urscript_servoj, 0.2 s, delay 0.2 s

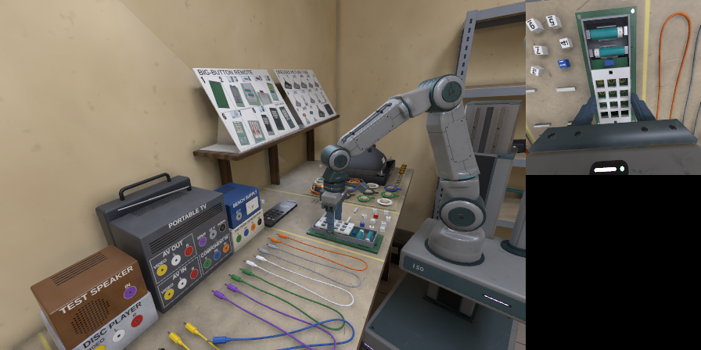R joints 78 12 42 113 -9 58 44, 371 -271 44, 0 0 -100, 97 24 0, 62. Torso joints 264. Base. Camera 981 121 479, -60 -73 -33, -75 66 -9
servoj([1.3671, 0.2061, 0.7318, 1.9785, -0.1595, 1.0154, 0.7706])
rq_move(112)
set_torso([0.264])
set_base([0.000, 0.000, 0.0000])

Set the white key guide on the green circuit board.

servoj([1.3586, 0.2221, 0.7222, 2.0008, -0.1740, 0.9804, 0.7806])
rq_move(120)
set_base([0.000, 0.000, -0.0004])
